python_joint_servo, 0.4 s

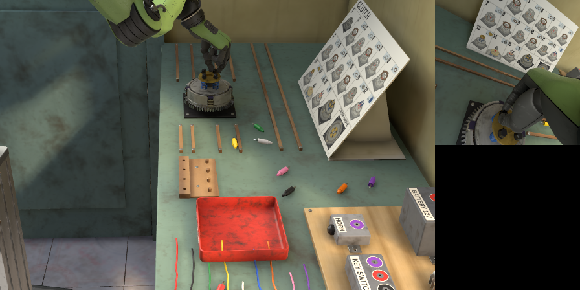R joints 5 36 81 -89 94, 411 -512 109, 3 2 -100, -14 -99 -2, 0, tips 17 36 124, 17 57 125, 6 45 63, -10 43 56. Torso joints 917. Base. Camera -1110 -671 814, 85 8 -53, 11 -99 3
arm.servo_j([0.092, 0.626, 1.419, -1.552, 1.644])
arm.gripper.move(0.000)
arm.move_thumb(0.017, 0.036, 0.124)
arm.move_index(0.017, 0.057, 0.125)
arm.move_middle(0.006, 0.045, 0.063)
arm.move_ring(-0.010, 0.043, 0.056)
torso.move(0.917)
base.move(0.000, 0.000, 0.000)

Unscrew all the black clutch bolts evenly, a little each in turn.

arm.servo_j([-0.066, 0.685, 1.544, -1.219, 0.963])
arm.move_thumb(0.018, 0.047, 0.120)
arm.move_index(0.018, 0.049, 0.121)
arm.move_middle(0.006, 0.044, 0.063)
arm.move_ring(-0.010, 0.042, 0.056)
